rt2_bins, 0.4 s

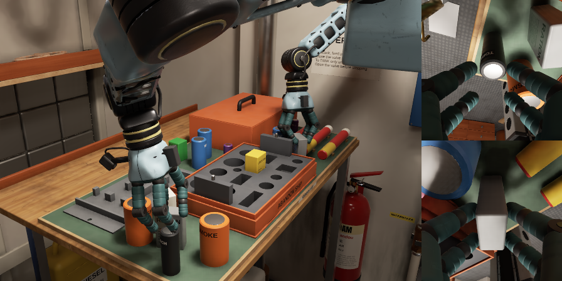R 313 -251 985, -18 16 -97, -67 -74 0, 22, tips 19 -19 130, 19 19 130, -19 19 131, -19 -19 130. L 311 325 1023, -23 -7 -97, 29 -96 0, 28, tips 19 22 131, 19 -22 131, -19 -22 131, -19 22 131. Base. Camera -77 761 1382, 53 -77 -36, -83 -56 -1

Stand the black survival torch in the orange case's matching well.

0 129 131 173 128 128 103 237 128 128 128 128 128 128 128 128 128 128 128 128 128 128 128 128 128 128 190 128 128 128 128 128 128 128 128 128 128 128 128 128 128 128
